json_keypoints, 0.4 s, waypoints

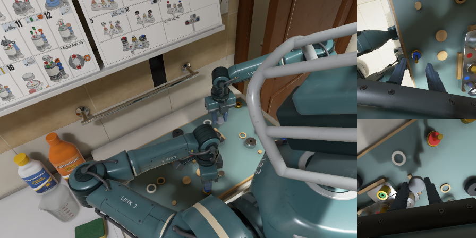R 501 -131 913, 0 0 -100, -26 -97 0, 35. L 293 76 937, 0 0 -100, 91 -42 0, 42. Base. Camera -57 310 1661, 63 -29 -72, -50 -86 -9
{"right": {"points": [500.9, -130.9, 1033.0, 507.8, -105.1, 912.9, 493.7, -157.8, 913.2]}, "left": {"points": [292.8, 76.1, 1057.4, 321.0, 63.3, 937.4, 265.2, 89.2, 937.3]}, "base": [0.0, 0.0, 0.000]}

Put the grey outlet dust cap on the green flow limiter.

{"right": {"points": [507.9, -51.9, 1039.0, 510.5, -42.5, 919.0, 505.4, -61.8, 919.0]}, "left": {"points": [292.4, 76.3, 1057.2, 320.7, 63.4, 937.3, 264.9, 89.4, 937.1]}, "base": [0.6, 0.7, 0.000]}
